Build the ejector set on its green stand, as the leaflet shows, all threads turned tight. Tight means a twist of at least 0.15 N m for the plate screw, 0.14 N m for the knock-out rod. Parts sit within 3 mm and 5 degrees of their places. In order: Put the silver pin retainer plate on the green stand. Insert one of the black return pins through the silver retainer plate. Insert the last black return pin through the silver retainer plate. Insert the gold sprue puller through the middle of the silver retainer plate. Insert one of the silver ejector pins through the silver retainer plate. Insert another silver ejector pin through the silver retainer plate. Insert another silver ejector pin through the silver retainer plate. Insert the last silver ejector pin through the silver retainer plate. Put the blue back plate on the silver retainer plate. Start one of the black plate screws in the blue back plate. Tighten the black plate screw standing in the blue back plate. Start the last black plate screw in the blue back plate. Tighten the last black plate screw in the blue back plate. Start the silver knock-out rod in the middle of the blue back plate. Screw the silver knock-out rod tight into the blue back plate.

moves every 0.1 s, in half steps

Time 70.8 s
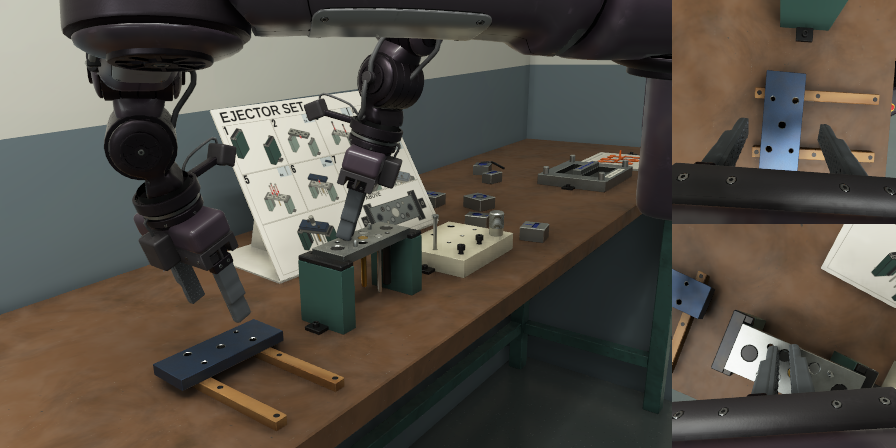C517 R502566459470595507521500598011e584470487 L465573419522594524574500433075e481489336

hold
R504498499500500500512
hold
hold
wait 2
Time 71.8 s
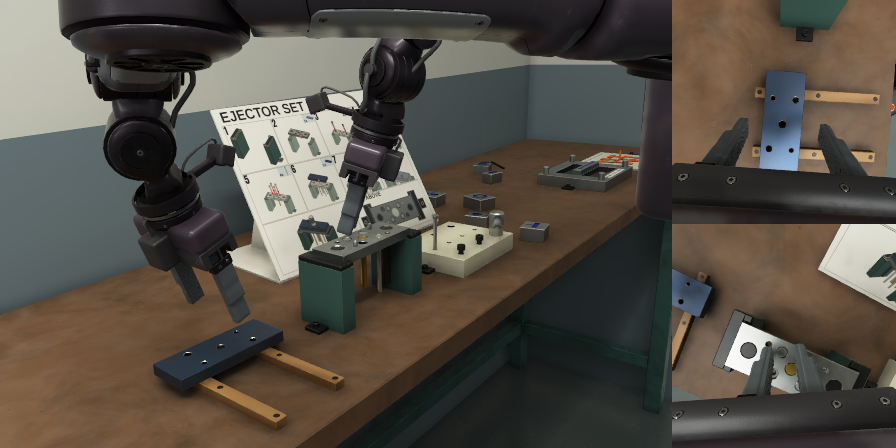C517 R504562460470595507520500598023e586468488 L465574419522594524574500433075e481489336

R556478554500494500500
R574498572501490498500e578494542
R577502577500490500500e587500540
R575502574500490500500e588504534
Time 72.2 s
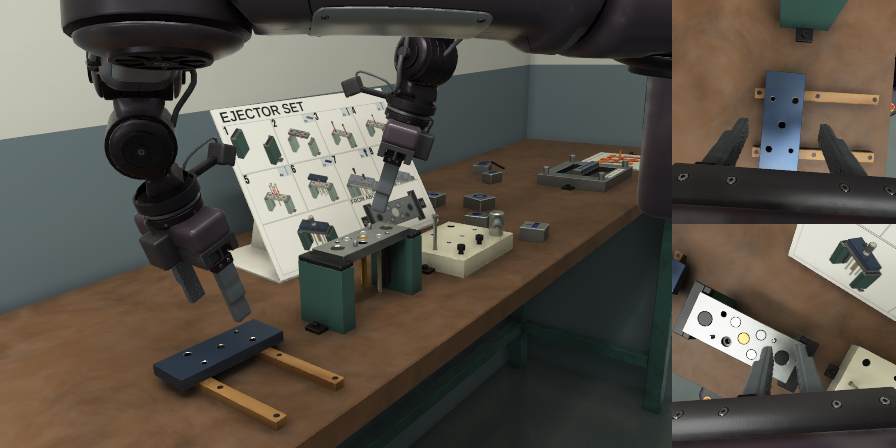C517 R517560474469595505514500599023e603466497 L465573419522594524574500433075e481489336

R576502572501490498500e588508528
R576504572501490498500e585510521
R576504572500490500500e587512515
R564514561500490500500e569522513
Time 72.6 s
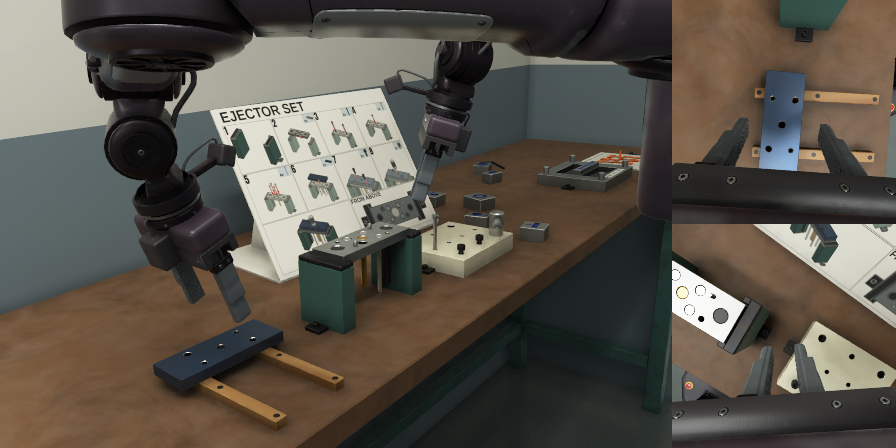C517 R533560490469595503507499600023e624468502 L465573419522594524574500433075e481489336

R543534539e536542514
R521546520501498498500
R507542506
R501528498
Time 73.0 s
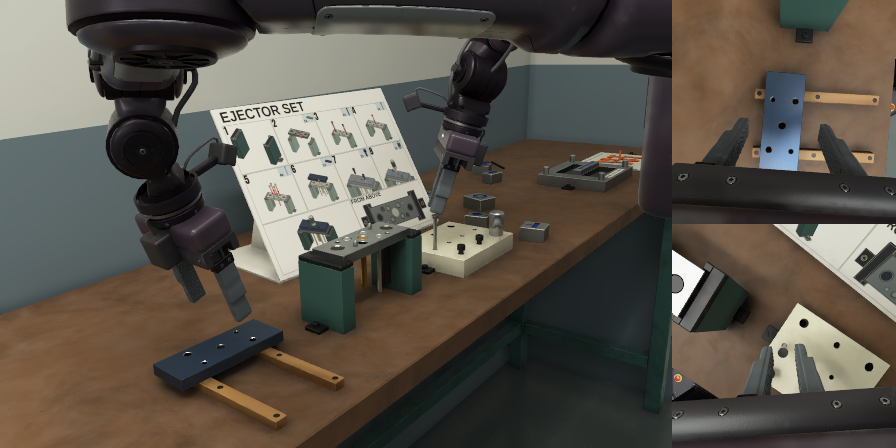C517 R539569496470595501503500600023e629475504 L465573419522594524574500433075e481489336

R501512498
hold
hold
hold
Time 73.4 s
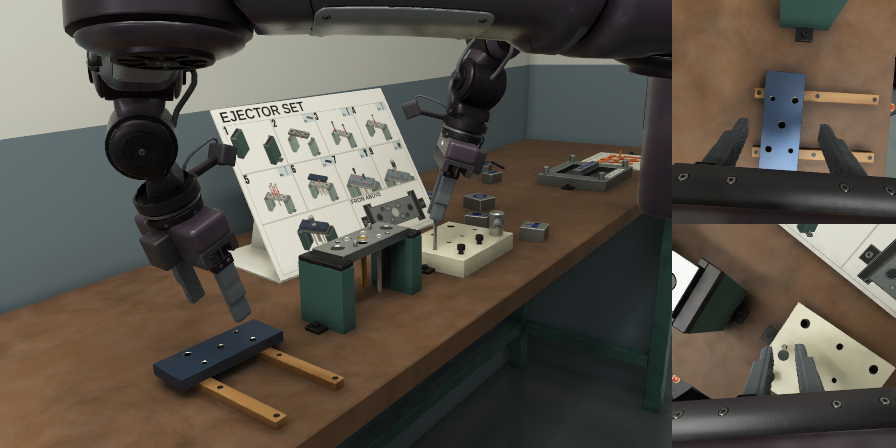C517 R539571496470595502504499600023e629476504 L466573419522594524574500433075e481489336

R501498498500500500477
hold
hold
hold
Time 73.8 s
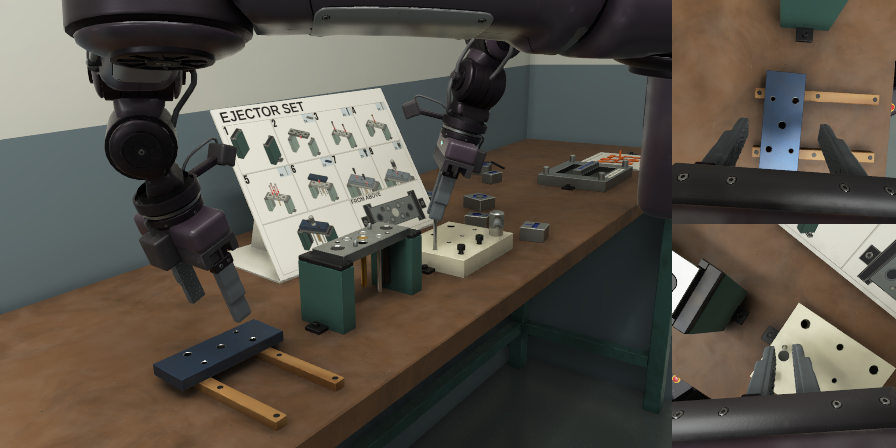C517 R539571496470595502504499600012e629476504 L465573419522594524574500433075e481489336

hold
hold
R502484499
R502460501
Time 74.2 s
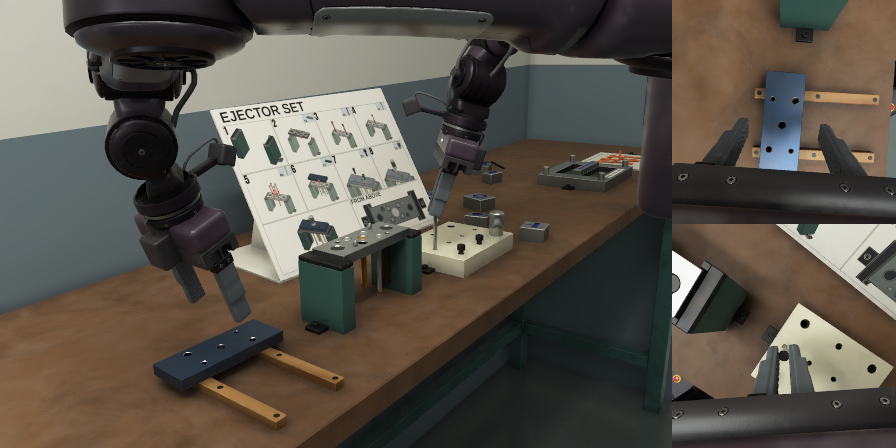C517 R539568496470595502504499600010e629475504 L465573419522594524574500433075e481489336

R502436501
R502416499
R500406494500498500500e506460487
R495404488500496500500
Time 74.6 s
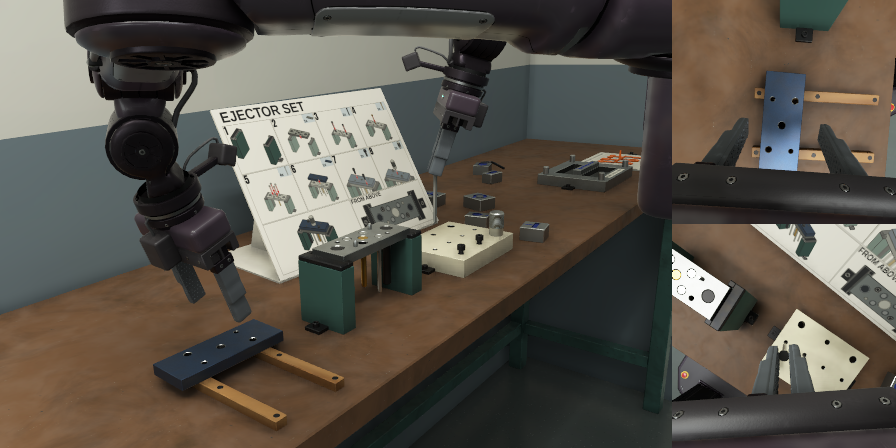C517 R539550495470595501503500600011e632469502 L466573419522594524574500433075e481489336

R481420472500486500500
R464452451500474500500
R453480436500468500500
R448494430500466500500
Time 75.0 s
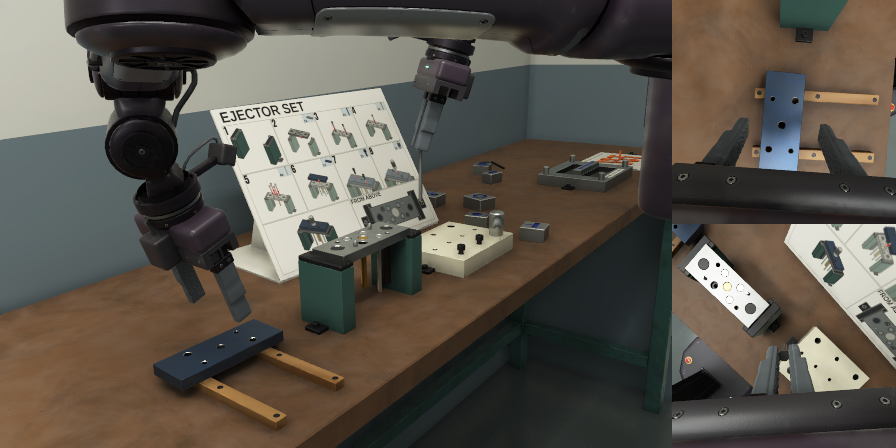C517 R530541484470595495483499599011e626463500 L465573419522594524574500433075e481489336

R448498430500466500500
R453498429500466500500e434486484
R453498429499466502500e435486480
R452498431499466502500
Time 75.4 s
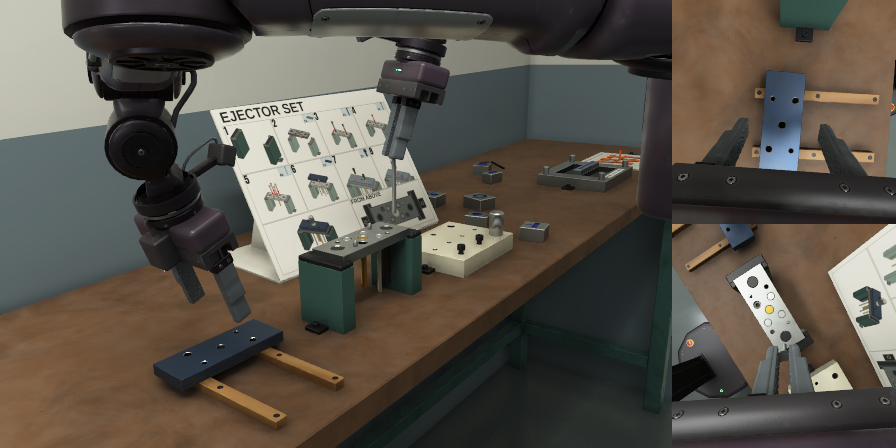C517 R519541469472595488458499591010e612460496 L465573419522594524574500433075e481489336

R452498431500466500500
R454498432500466500500
R460506441499470502500
R475522462499480502500
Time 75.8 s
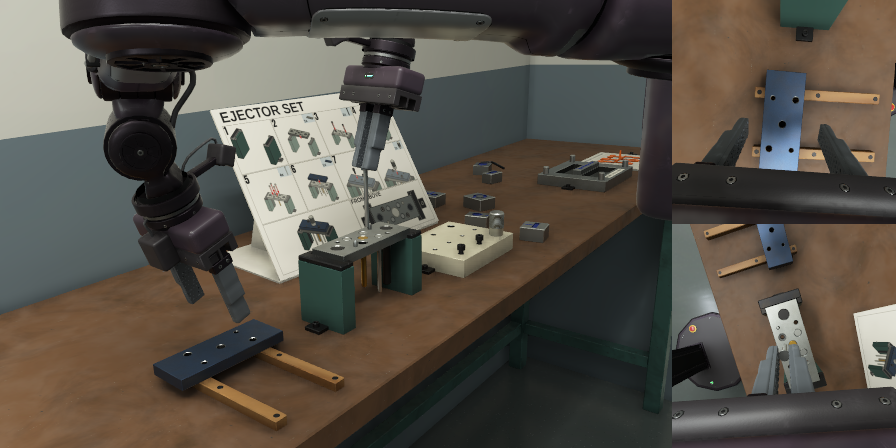C517 R509542455476595482438499578010e598459491 L465574419522594524574500433075e481489336

R491524481499490502500
R500512494
R504502501500500500500
R504498501
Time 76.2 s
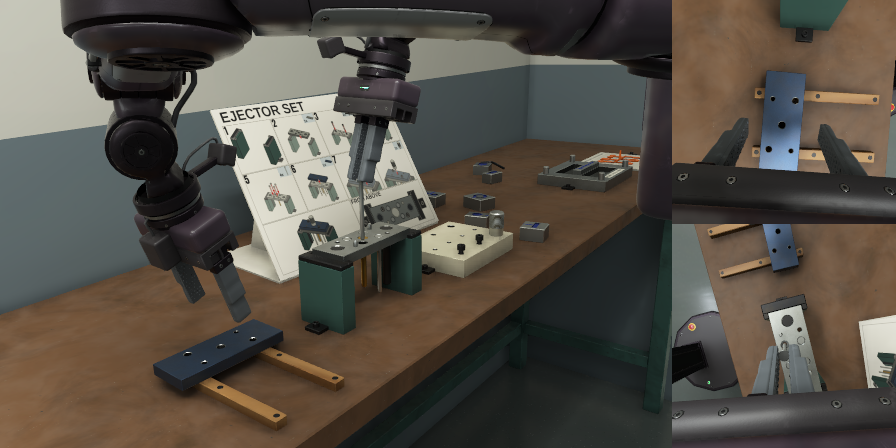C517 R508545454476595481436499577010e595461490 L466573419522594524574500433075e481489336

hold
R502502499
R502508499
R504514501
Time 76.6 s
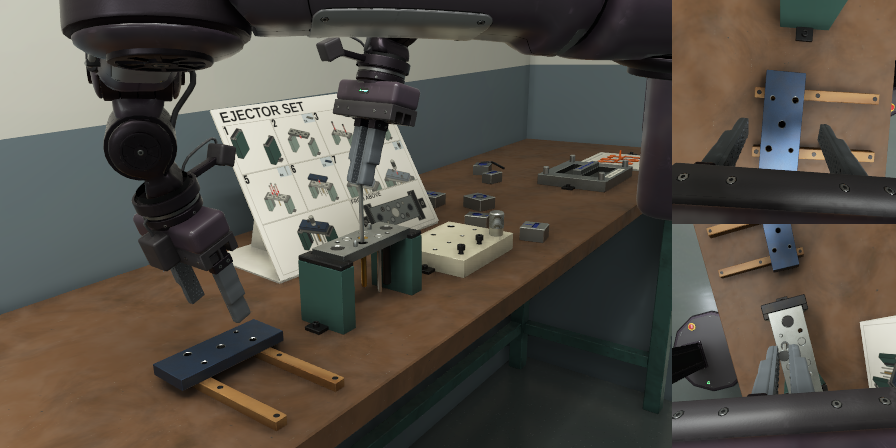C517 R508546454476595481436499577010e595461490 L465573419522594524574500433075e481489336

R504516501
R504524499
R504536499
R504548501
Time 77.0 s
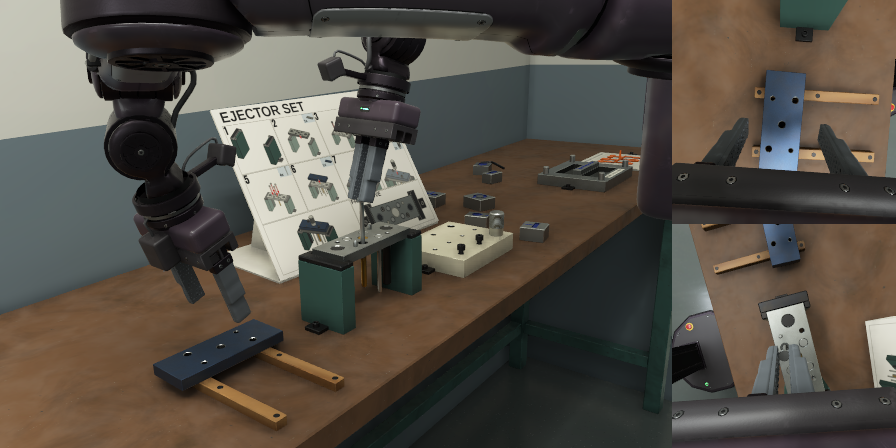C517 R508553454476595481436499577010e593464491 L465573419522594524574500433075e481489336

R502560501
R502558499
R504546499
R504526501e488510497
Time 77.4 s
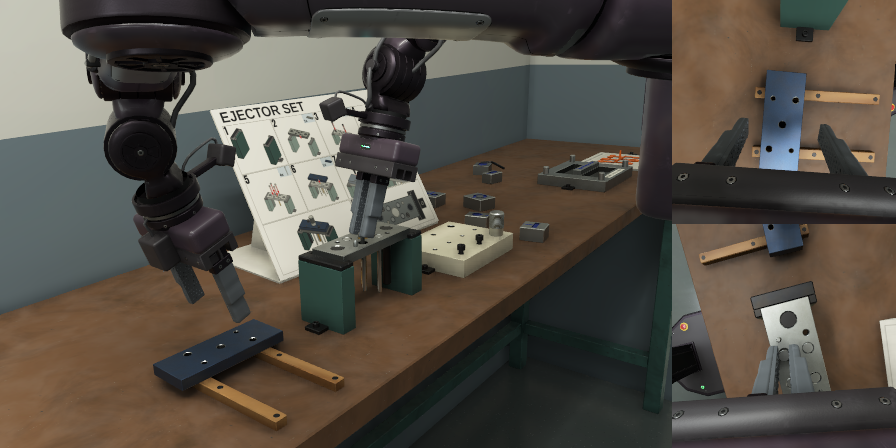C517 R508565454477595481436499577010e591470492 L465574419522594524574500433075e481489336

R504510501
hold
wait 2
R502498499500500500514
hold
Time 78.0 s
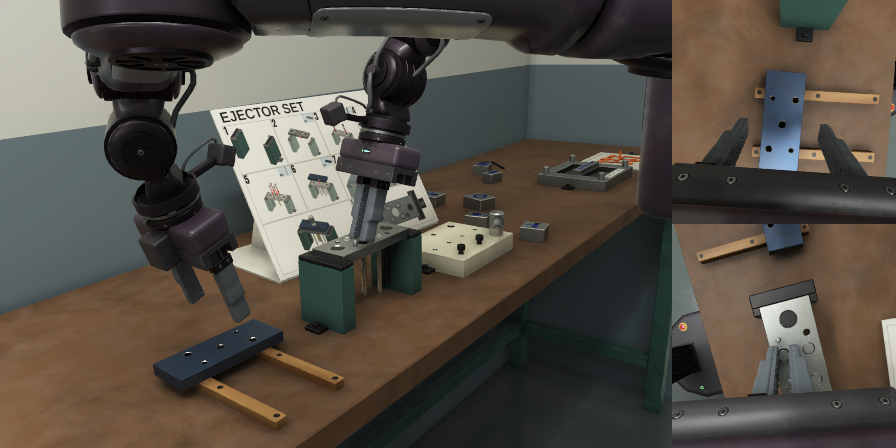C517 R508566454476595481436499577010e590470492 L465574419522594524574500433075e481489336

hold
hold
hold
hold
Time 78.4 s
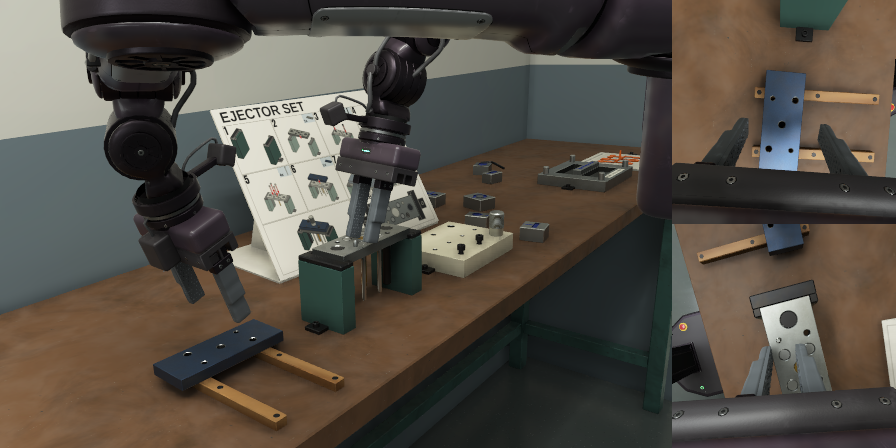C517 R508565454476595481436499577024e590470491 L465573419522594524574500433075e481489336

R507486504
R515466512502498499500
R533464530505496497500 L504510501
R561486552506494493500 L504528501
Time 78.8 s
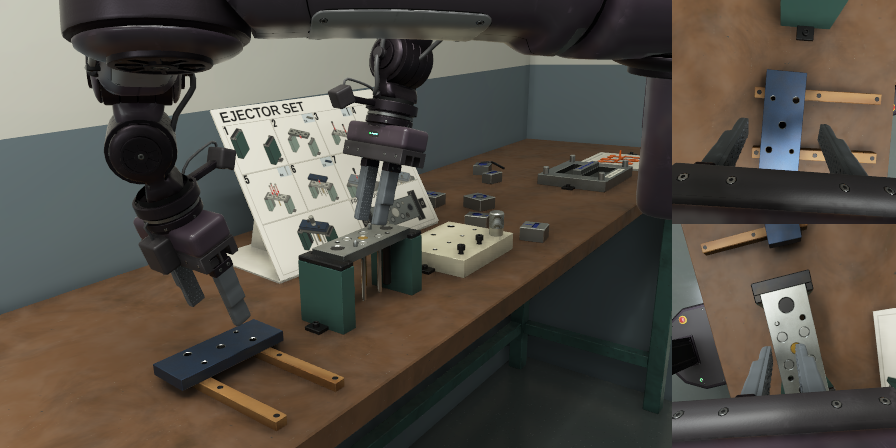C517 R513560458478596483434498575024e594466492 L465575419522594524574500433075e481489336

R577506567507492489500 L504544501
R580510573509492490500 L503550503
R578510571509492490500 L502548501
R579510569509492490500 L501538498
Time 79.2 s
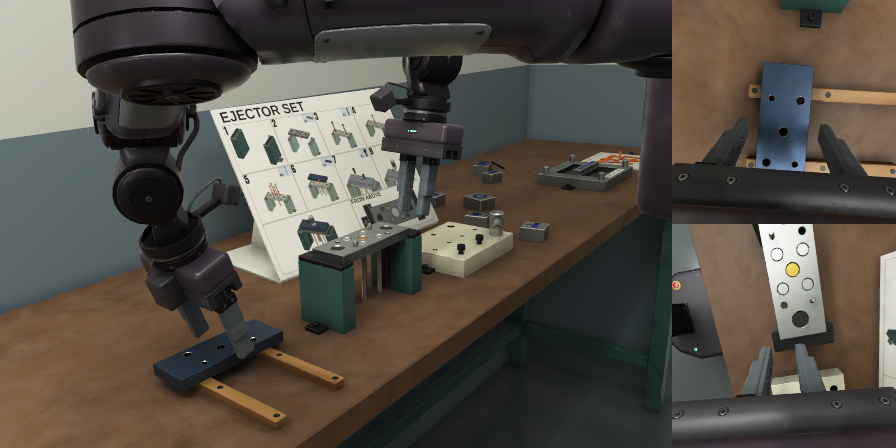C517 R530563474487598488430499571024e606464497 L465586419522594524574500433075e481494338

R579510569509494490500e551508518 L501524498502500501500
R579508569511492491500e551514518
R580508571511492491500e551522518
R580510571509492490500
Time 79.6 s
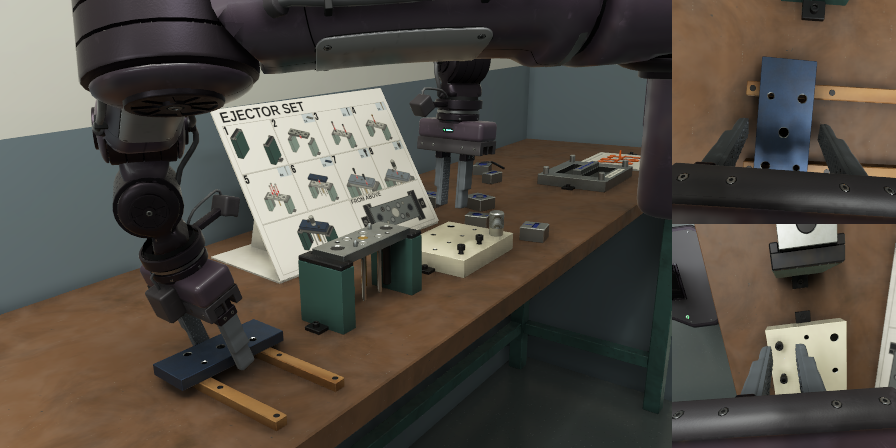C517 R547565490494600495426499567024e619467501 L465588419522594525574500433075e481495338

R573520565507494489500e542522512 L504498501
R565532559508494492500e534530511
R549546542506496493500e514532510
R524552519503498497500e494532509
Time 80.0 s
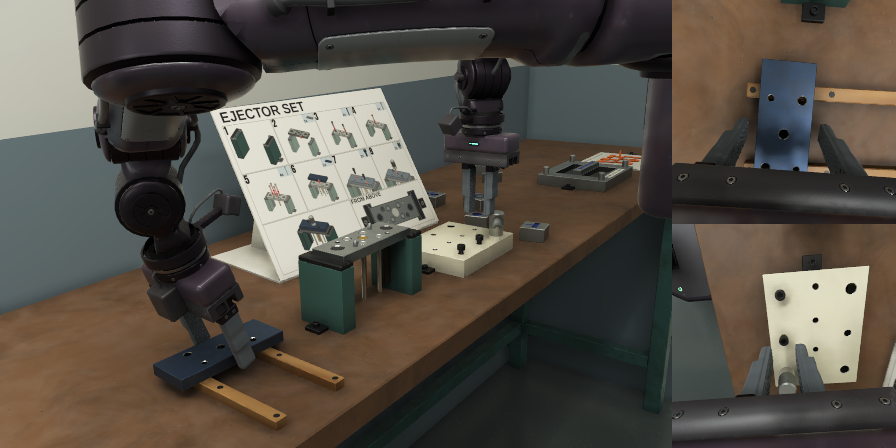C517 R559573501499600499423500564024e627473503 L466588419522594525574500433075e481495338

R506554502e487538509
R501550498e488534507
R501536498e484524504
hold
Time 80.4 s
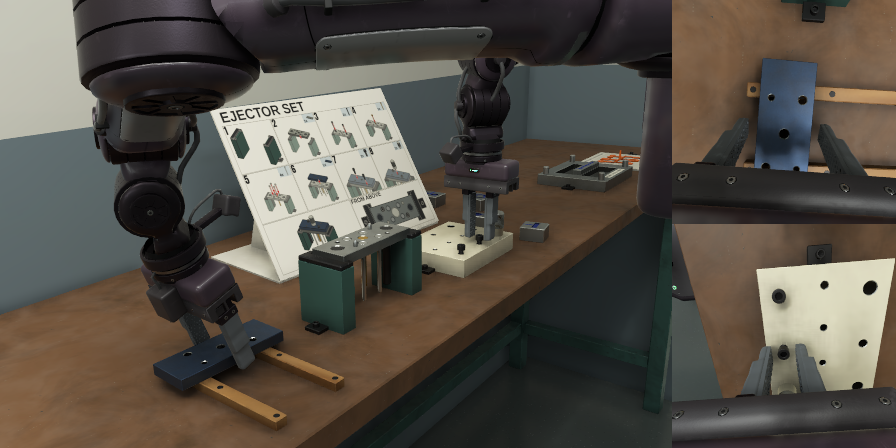C517 R559582501500600499423500564024e626479505 L465588419522594525574500433075e481495338

hold
hold
hold
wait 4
R501498496
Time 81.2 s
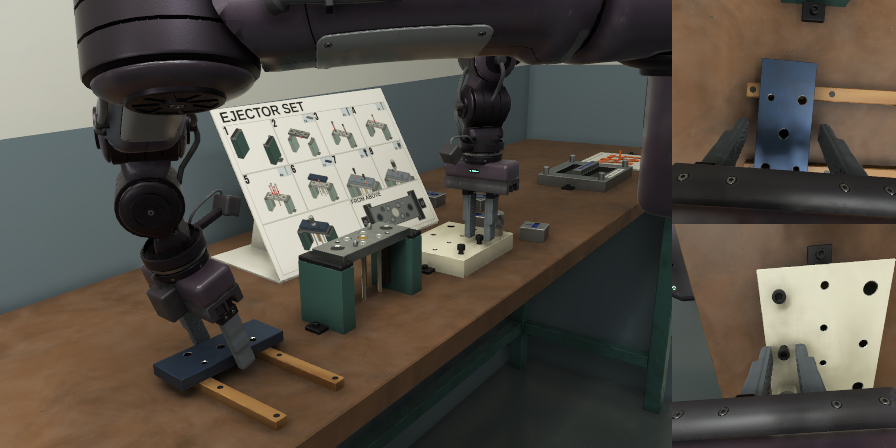C517 R559582501499600499423500564024e626480505 L465588419522594525574500433075e481495339

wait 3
L501498498500500500460
L501498498500500500460
L502498499500500500460
hold
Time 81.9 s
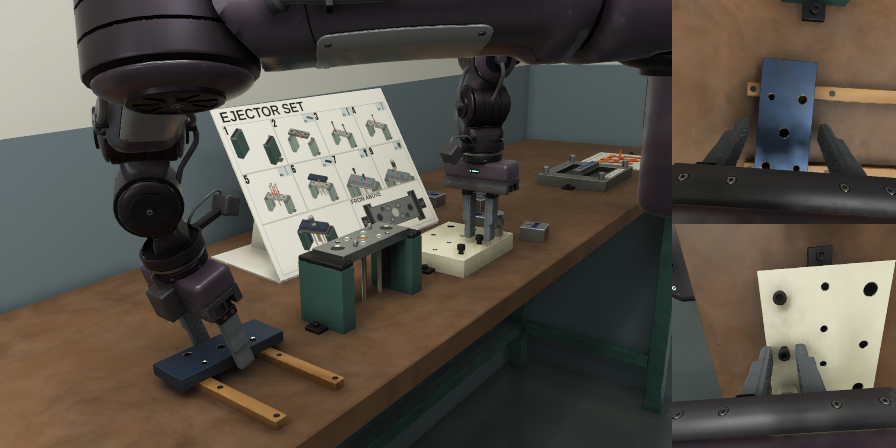C517 R559582501499600499423500564024e626480505 L465588419522594525574500433067e481495339

L502498499500500500460
L502498499500500500460
L502498499500500500490
L502498499500500500490
L502482499500500500490
L502454499
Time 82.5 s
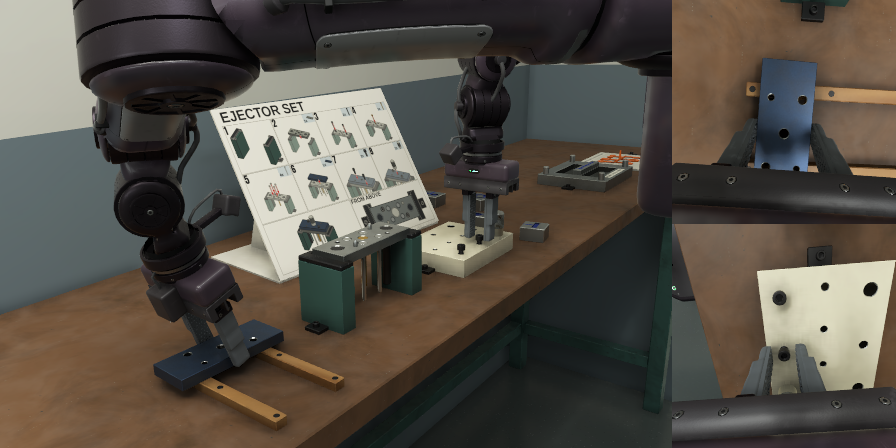C517 R559582501499600499423500564024e626480505 L466588419522594524574500433056e481495338

L509418505
R504498499 L525394507
L540392513
L550400522
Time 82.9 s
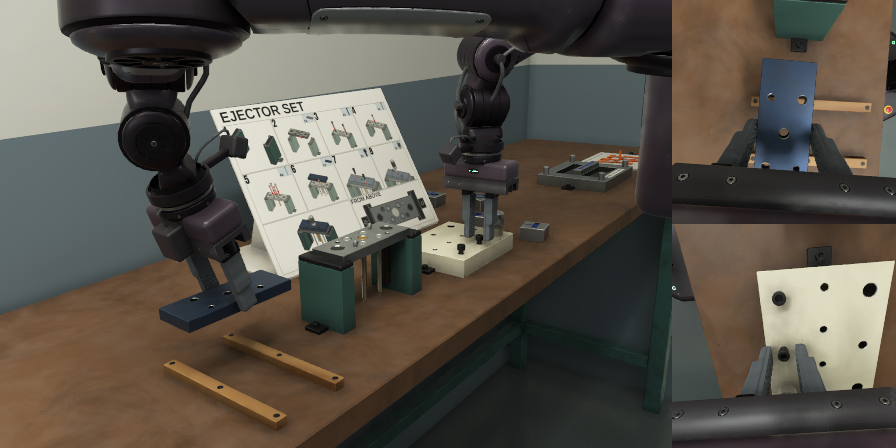C517 R559582501499600500423500564024e626479505 L470569421522594525574500433056e481488335

L558424537
L567452558
L572474571500498500500e498488562
L575486576e500494570
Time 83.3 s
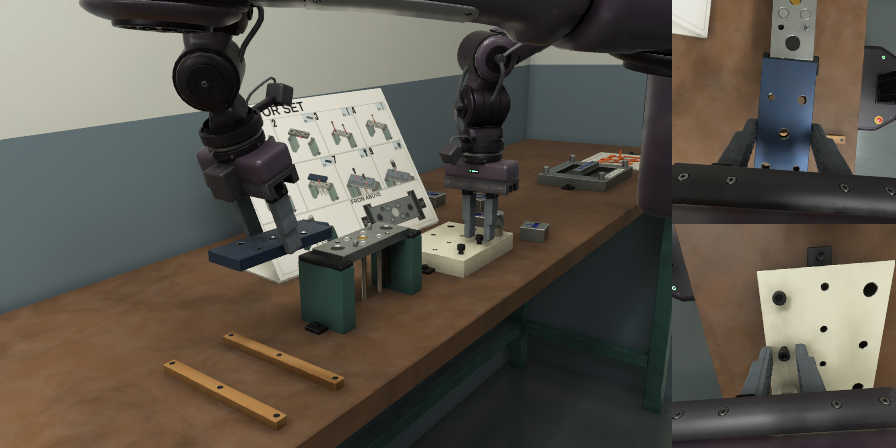C517 R559582501500600499423500564024e626480505 L484558432522594524575500433056e481484342

L575492576e502500575
L575494574502498501500e506500576
L573492574e510500577
L573492574e515500581
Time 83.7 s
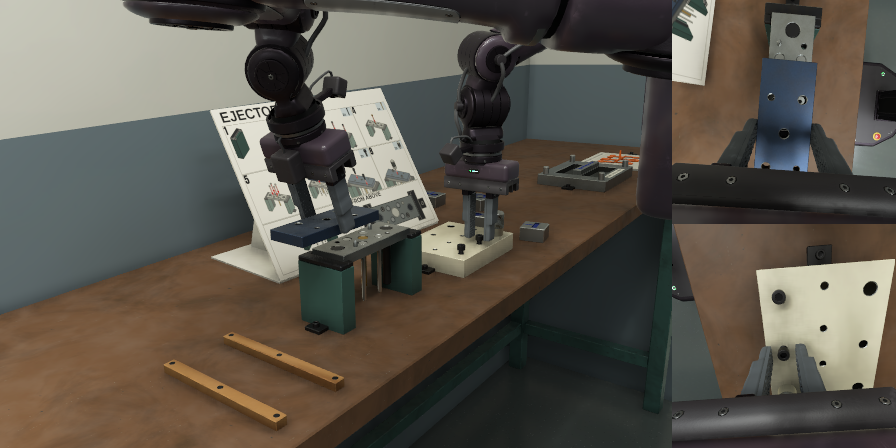C517 R559582501499600499423500564024e626480505 L500558450521595525575501434056e482484358

L561502564501498498500e517502573
L542516543
L521518520
L508506502502500501500
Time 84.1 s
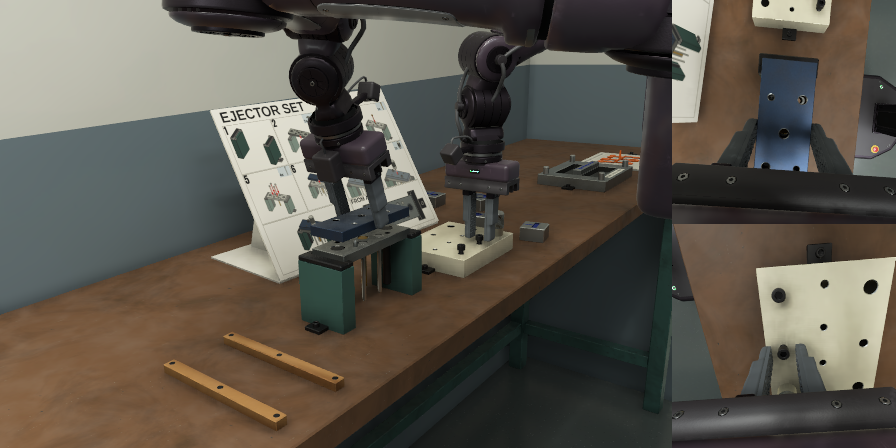C517 R559582501499600499423500564024e626480505 L510562461521595525576500435056e485486370

hold
L500492494
hold
hold
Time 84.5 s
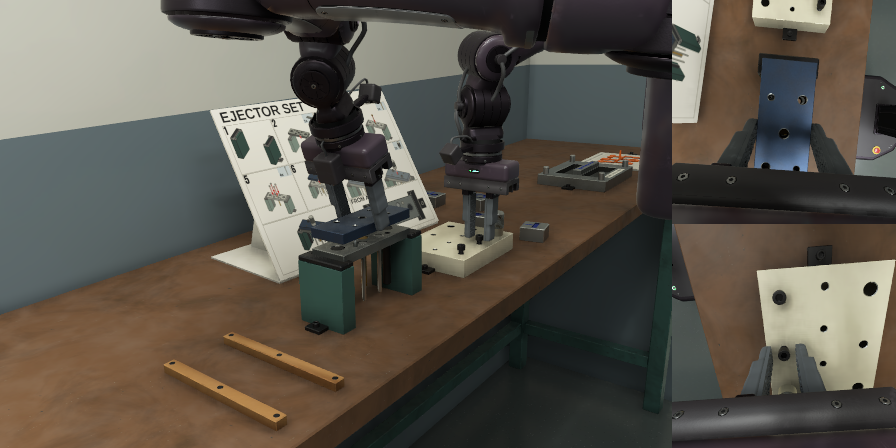C517 R559582501499600499423500564024e626480505 L510562460521594525576500435056e485486370

hold
hold
L500494494
L498494493
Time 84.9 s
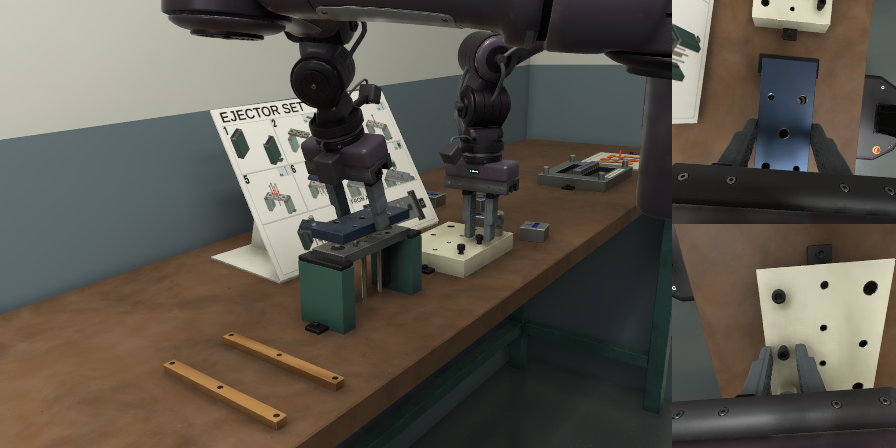C517 R559582501499600499423500564024e626480505 L509562460521594525576500435056e485486370

hold
hold
hold
L503500497
L503506495
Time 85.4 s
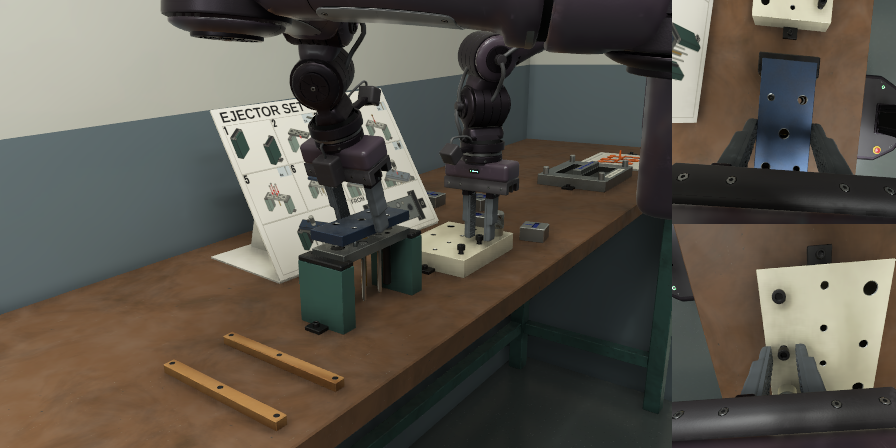C517 R559582501499600499423500564024e626480505 L509563460521594525576500435056e485486369

L503506495
L501502496
L501502496
L501502496
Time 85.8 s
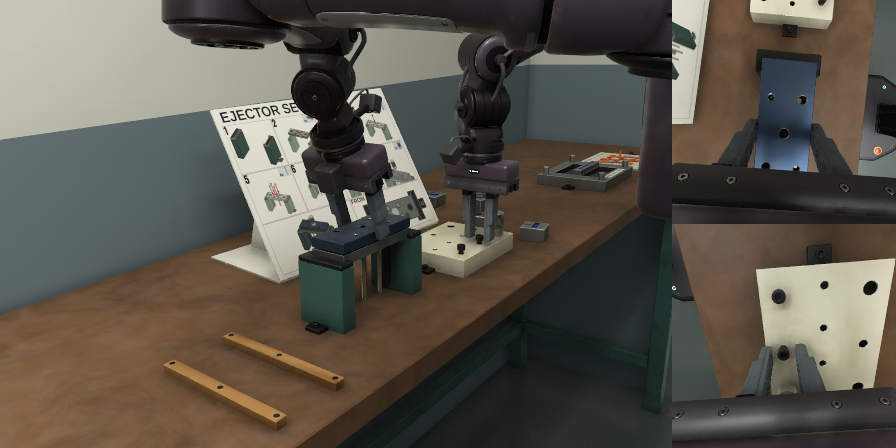C517 R559582501499600499423500564024e626480505 L510566460521594525576500435056e485488370

L501498496
hold
hold
R501498496500500500476 L501500496500500500519
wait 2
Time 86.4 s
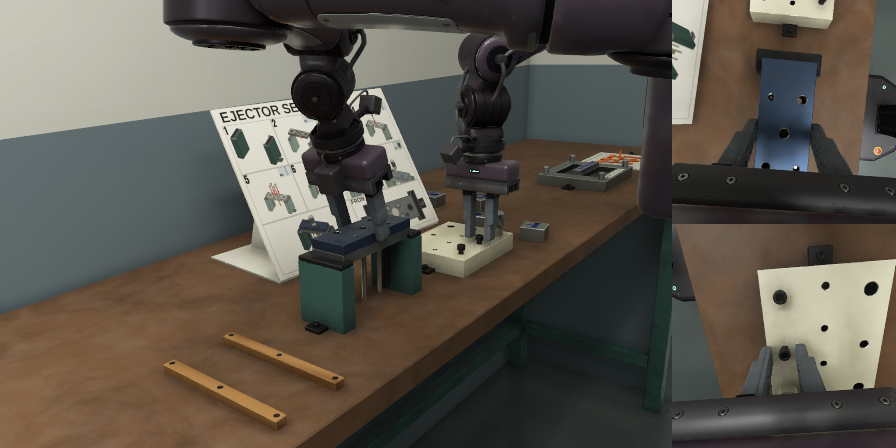C517 R559582501499600499423500564024e626480505 L510566460521594525576500435056e485488370

hold
hold
R501498498
hold
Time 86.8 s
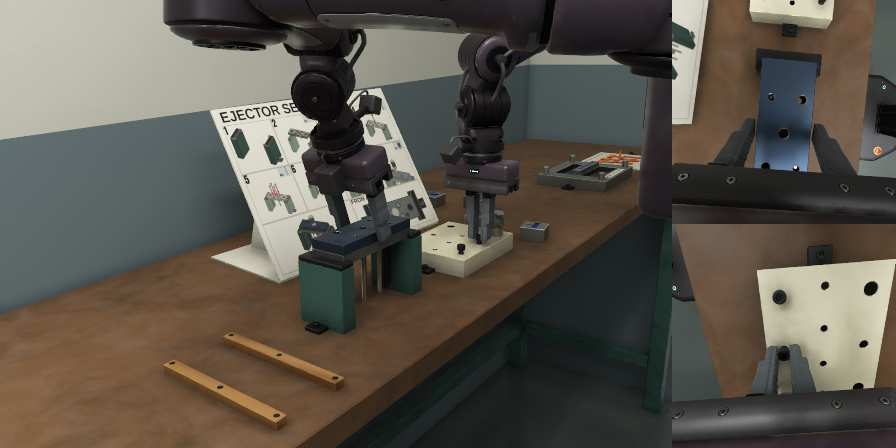C517 R559582501499600499423500564012e626480505 L510566460521594525576500435068e485488370

hold
hold
hold
R501482498502492501500 L499482496
R501454498502480501500 L498450493
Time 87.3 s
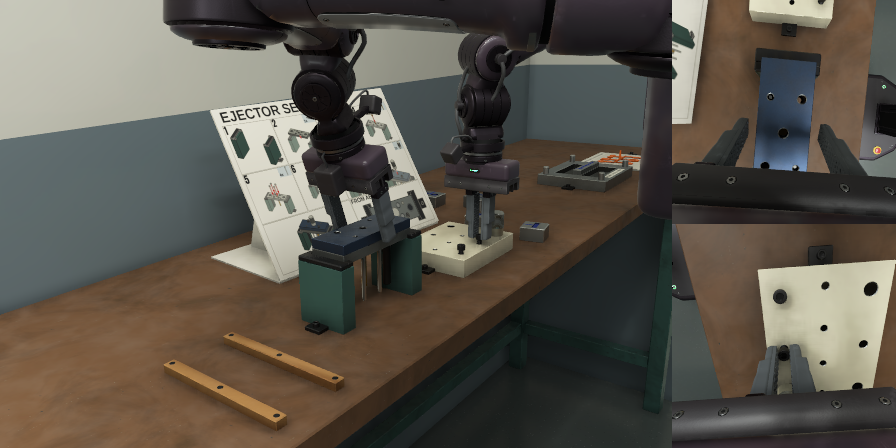C517 R559581501499600500422500562012e626479505 L510565460521594525576500435075e485487370

R501424498500472500500 L486440475
R501404496500468500500 L464456441
R494398490501468498500e501454488 L446476417
R479404478501468498500e481448485 L438490407
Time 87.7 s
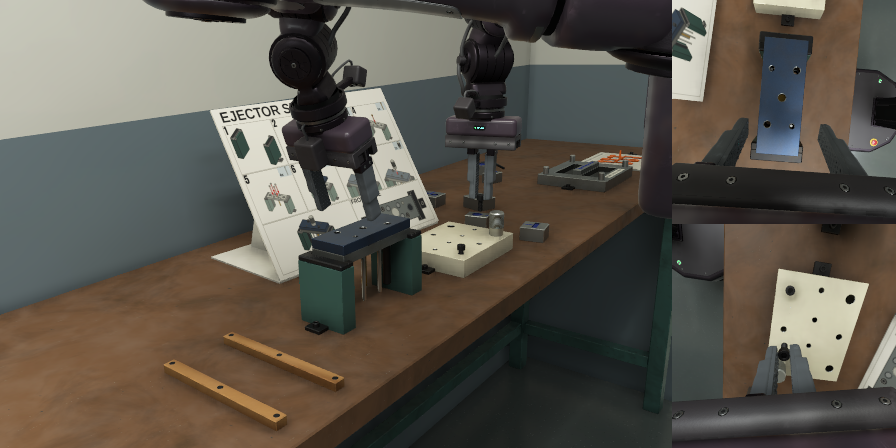C517 R559562501499600500409499542012e630471503 L503555450521594525576501435075e482483358

R457428459500468500500e456444480 L436496408501500498500
R437464442500470500500e429456479 L436498408
R425488432500470500500e411474478 L438498409500500500500
R422498427500468500500e407486477 L440498409
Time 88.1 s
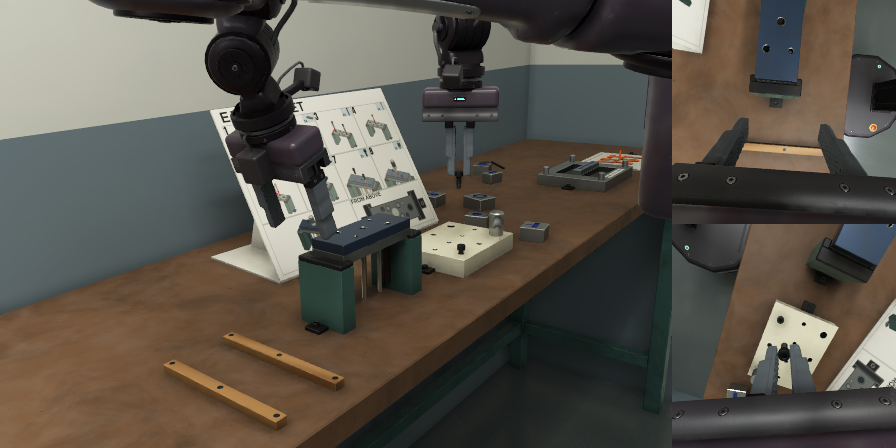C517 R546553489500600500402500520012e617462498 L488555430522594526576500435075e481484338

R424498428500468500500e408490473 L440496409e515488428
R425498426499468502500e409494467 L440496409e517488436
R426498428499470502500e413496460 L448498417e516492448
R424500428499468502500 L458500433e513490460
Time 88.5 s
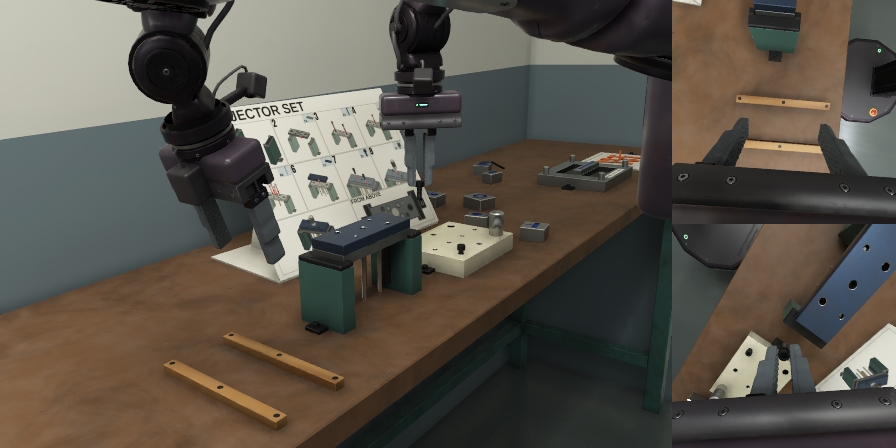C517 R531552475500600500400500498012e598459491 L477554412522594526576500435075e485482322

R437508442499472502500 L470498457e508492479
R459522462500482500500 L488498482
R480526482500490500500 L502498499
R497512497499496502500
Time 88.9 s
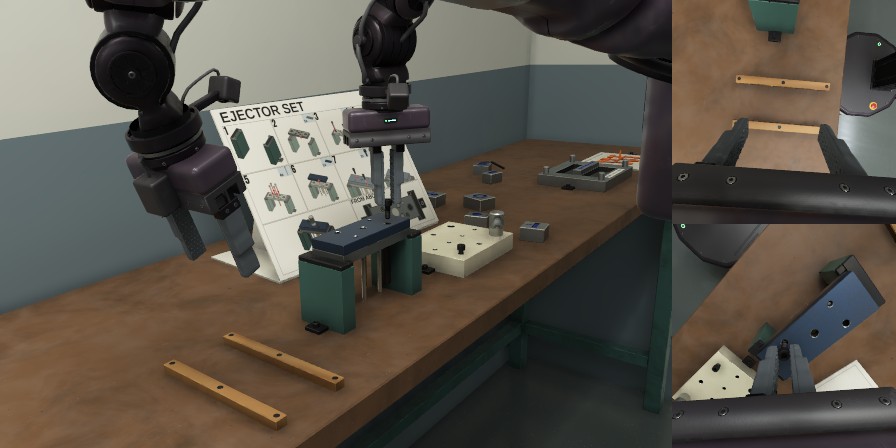C517 R518556464500600500402500481012e586461484 L471554404522594526576500435075e486481318

R504502501
R504498499
hold
hold
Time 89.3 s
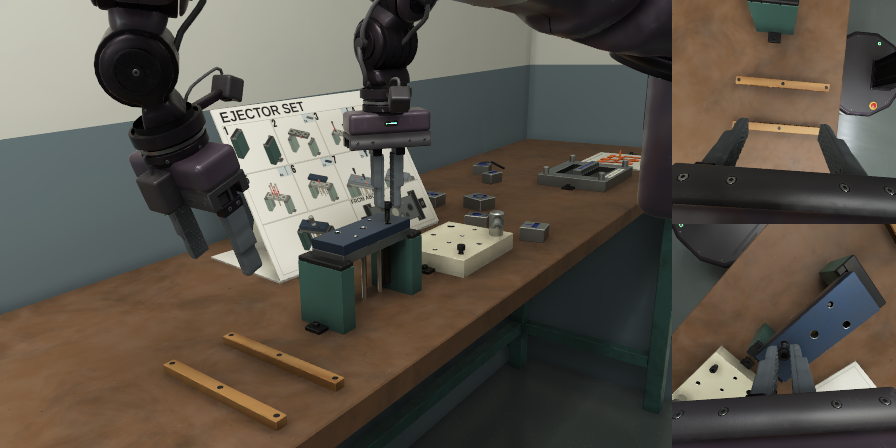C517 R518557464499600500402499480012e586461485 L471554405521594526576500435075e486481318

hold
hold
hold
R506498502 L505498503
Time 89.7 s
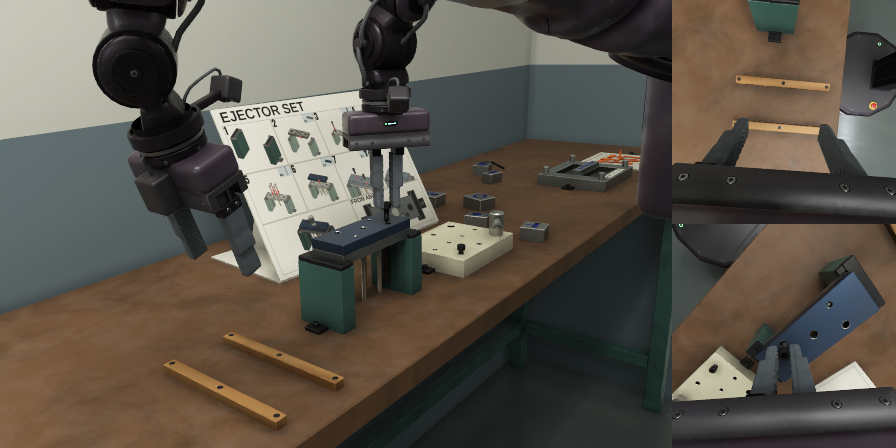C517 R518557464500600500402500480012e586461485 L471554404522594526576500435075e486481319

R506498502 L505498503
hold
R504500501 L504498501
hold
hold
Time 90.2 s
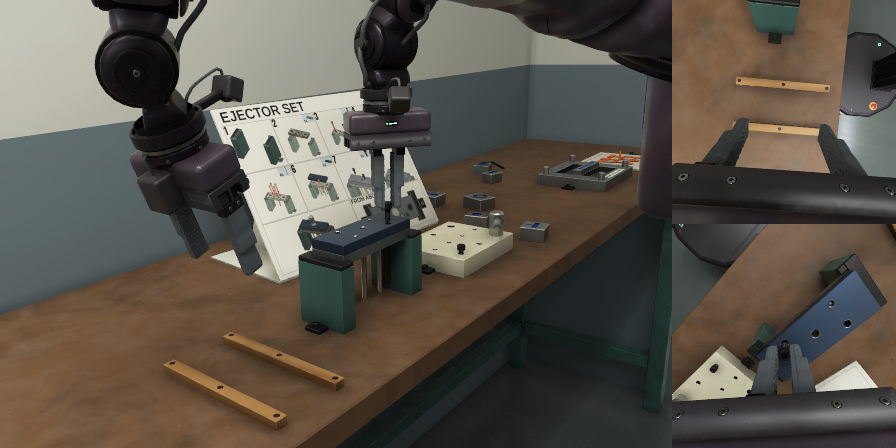C517 R518557464500600500402500480012e586461485 L471554405522594526576500435075e486481319

R504502501
R502510501
R502514501
R502516501
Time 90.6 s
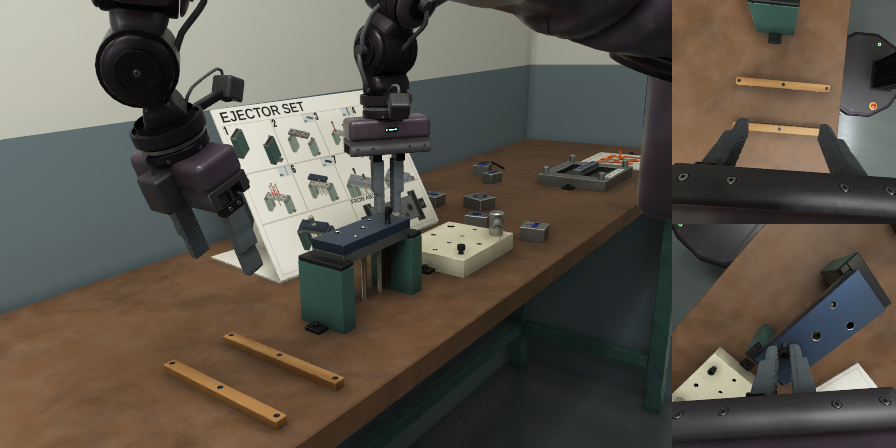C517 R518559464500600500402500480012e586462485 L471554405522594526576500435075e486481319

R504516501
R504516501
R504510499500528500500
R504506499500570500500
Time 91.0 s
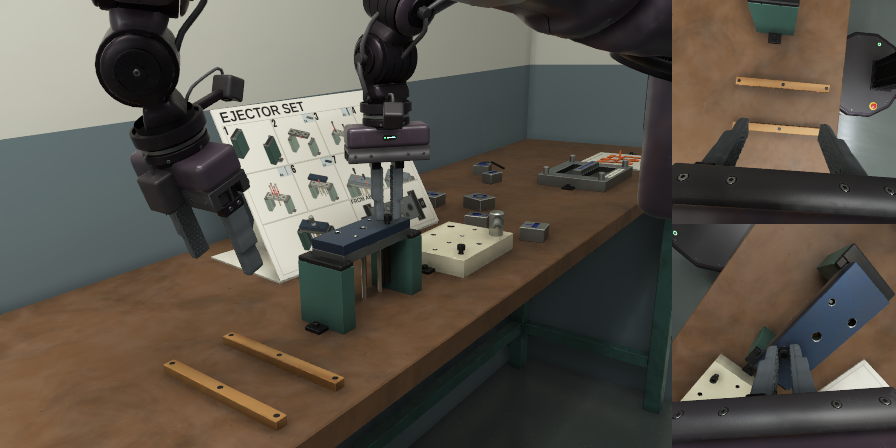C517 R518561464499600500401499488012e585464485 L471554405522594526576500435075e486481319

R504506499500598500500
R504506499498606499500
R504506499498608499500e497516503
R504506499500608500500
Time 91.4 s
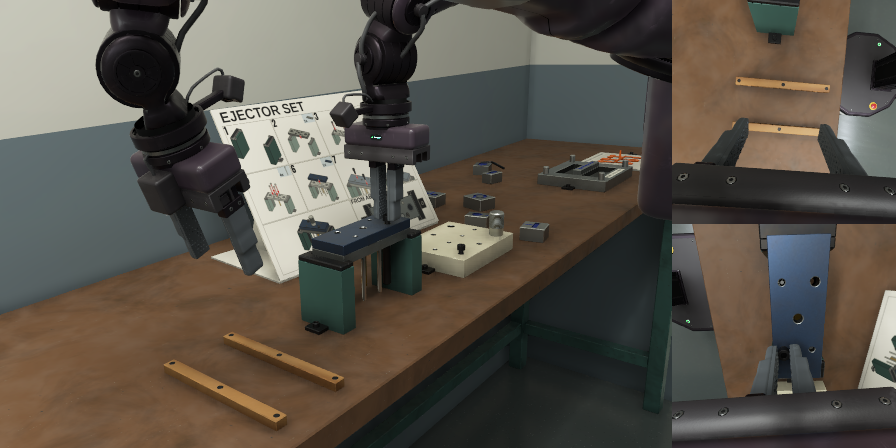C517 R518561464499600500420500560012e585469488 L472554405522594526576500435075e486481319

R504506499500608500500e496504499
R504506499498608499500e496504499
R504506499498608499500e495500497
R504506499498608499500
